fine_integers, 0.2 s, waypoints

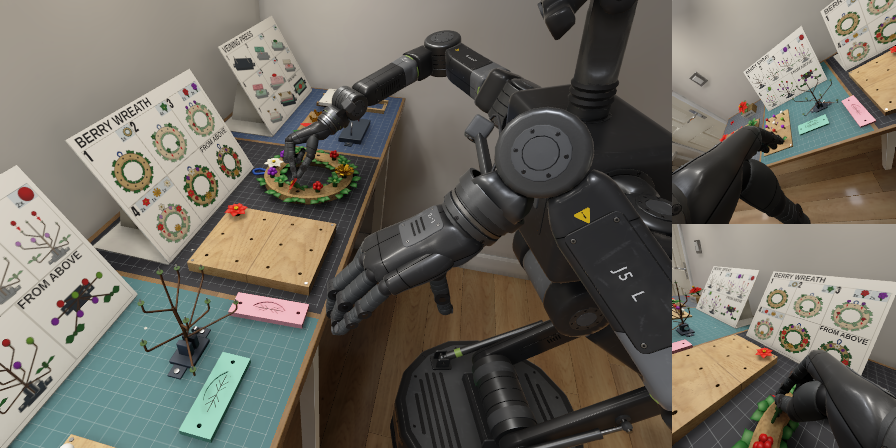R 533 -275 77, 16 54 -83, 98 3 21, 0, tips 15 43 124, 17 51 125, 6 43 71, -10 40 64, -21 39 58. L 401 337 271, 0 0 -100, -100 0 0, 96, tips 15 12 123, 21 -106 124, 4 -106 125, -13 -107 122, -28 -104 102. Base. Camera 480 663 633, -4 -80 -61, -100 4 2
53329,-27491,7691,-18768,-20558,-7722,0,1455,4306,12366,1668,5126,12527,640,4335,7118,-966,4010,6391,-2150,3902,5782,40117,33697,27130,22211,-22206,-27,9600,1507,1199,12309,2108,-10567,12423,401,-10620,12530,-1252,-10689,12155,-2813,-10438,10221,0,0,0

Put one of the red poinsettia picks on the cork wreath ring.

53401,-27625,9558,-18632,-20796,-7550,918,1460,2434,12469,1516,6894,12629,640,4335,7322,-966,4010,6541,-2049,3903,5887,40110,33688,27138,22213,-22210,-31,9600,1507,1198,12309,2108,-10566,12423,401,-10620,12530,-1252,-10689,12155,-2813,-10438,10221,-7,-1,1
